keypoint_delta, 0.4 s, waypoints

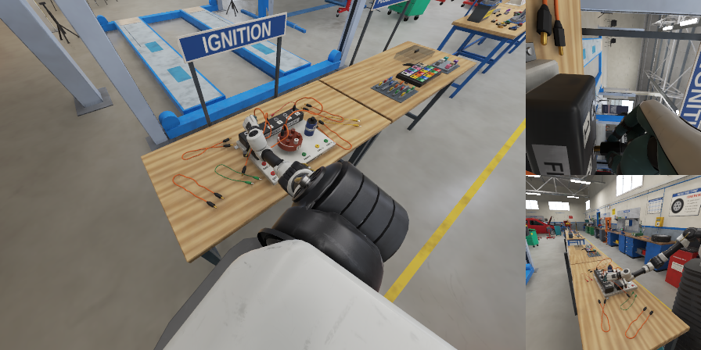R -36 625 759, 40 54 74, -76 -25 59, 0, tips 9 38 121, 15 61 126, 6 45 63, -10 43 56, -22 42 51. Base. Head -52 55. Camera 737, 0 82 57, 100 0 0

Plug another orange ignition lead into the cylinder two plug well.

R504511498497500501504502496t510531484i509458476m500500500r500500500l500500500 B500500500
